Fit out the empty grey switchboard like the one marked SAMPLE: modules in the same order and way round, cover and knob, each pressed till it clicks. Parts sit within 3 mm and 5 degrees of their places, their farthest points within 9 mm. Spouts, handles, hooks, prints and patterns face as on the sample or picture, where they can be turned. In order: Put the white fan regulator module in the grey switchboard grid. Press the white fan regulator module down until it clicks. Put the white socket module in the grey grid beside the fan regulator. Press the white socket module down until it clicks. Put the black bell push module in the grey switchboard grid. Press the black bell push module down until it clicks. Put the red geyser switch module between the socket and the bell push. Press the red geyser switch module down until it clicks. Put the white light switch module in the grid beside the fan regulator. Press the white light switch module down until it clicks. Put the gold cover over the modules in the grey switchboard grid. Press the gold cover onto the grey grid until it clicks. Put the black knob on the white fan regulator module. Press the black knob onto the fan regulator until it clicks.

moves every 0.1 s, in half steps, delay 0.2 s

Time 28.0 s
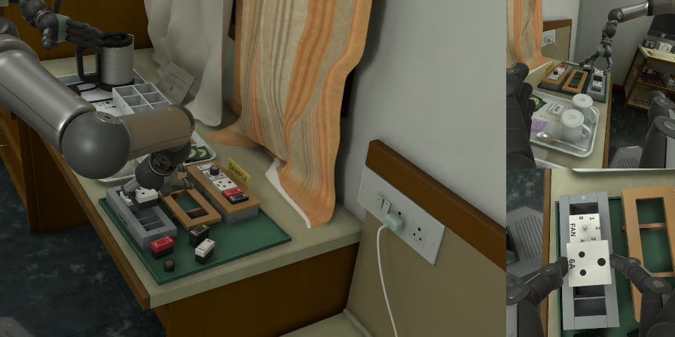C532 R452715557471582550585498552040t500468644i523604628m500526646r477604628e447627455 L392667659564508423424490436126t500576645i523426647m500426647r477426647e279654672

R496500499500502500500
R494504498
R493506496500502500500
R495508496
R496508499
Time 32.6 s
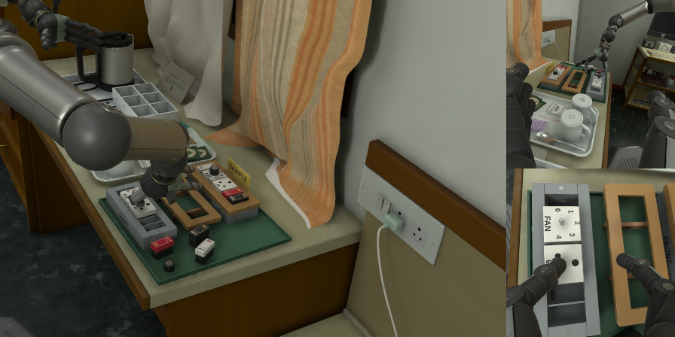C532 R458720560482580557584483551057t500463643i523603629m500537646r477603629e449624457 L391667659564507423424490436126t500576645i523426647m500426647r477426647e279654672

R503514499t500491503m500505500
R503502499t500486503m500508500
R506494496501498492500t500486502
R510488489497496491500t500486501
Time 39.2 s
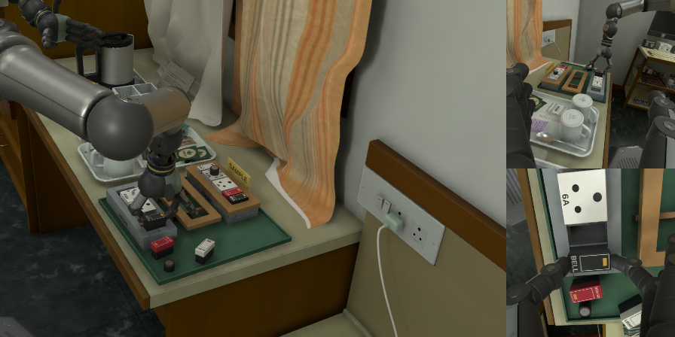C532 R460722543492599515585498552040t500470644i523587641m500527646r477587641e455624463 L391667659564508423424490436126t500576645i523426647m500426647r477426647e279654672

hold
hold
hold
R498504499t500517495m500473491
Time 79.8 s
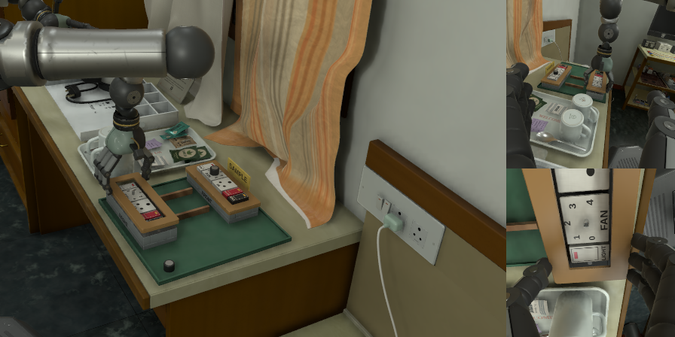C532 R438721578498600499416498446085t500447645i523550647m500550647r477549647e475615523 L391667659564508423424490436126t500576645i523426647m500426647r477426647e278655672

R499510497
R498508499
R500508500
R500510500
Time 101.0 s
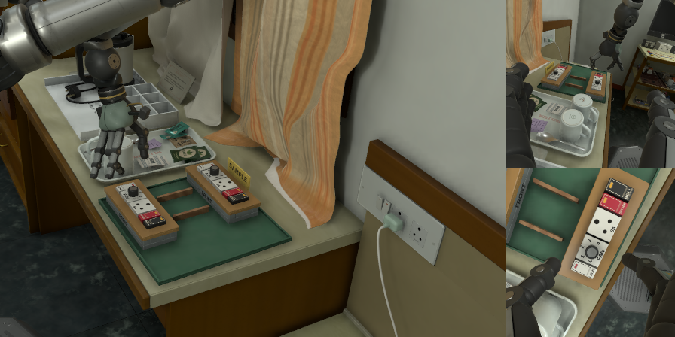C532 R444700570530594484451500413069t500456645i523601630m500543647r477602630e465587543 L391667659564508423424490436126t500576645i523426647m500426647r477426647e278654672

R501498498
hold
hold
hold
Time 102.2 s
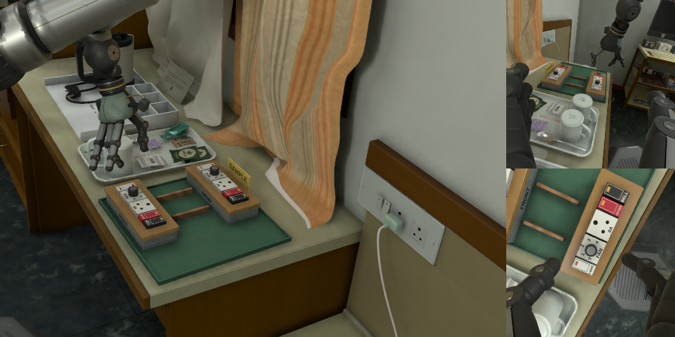C532 R444696570530594483451500413069t500456645i523601631m500543647r477602630e464584542 L391667659564508423424490436126t500576645i523426647m500426647r477426647e278654672

done
